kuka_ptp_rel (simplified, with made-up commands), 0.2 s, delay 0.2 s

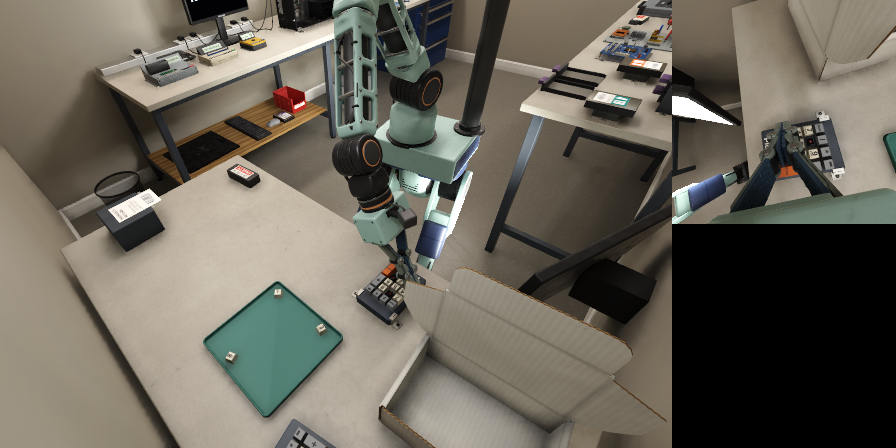R joints 14 31 33 112 18 33 94, 478 229 60, 4 47 -88, 100 -9 0, 0. Torso joints 322. Base. Camera 888 382 642, -55 -45 -70, -58 81 -7

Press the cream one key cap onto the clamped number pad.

PTP_REL {A1 -0.32, A2 -0.73, A3 -0.36, A4 1.03, A5 1.02, A6 -1.57, A7 1.44}
GRIP(0.3)
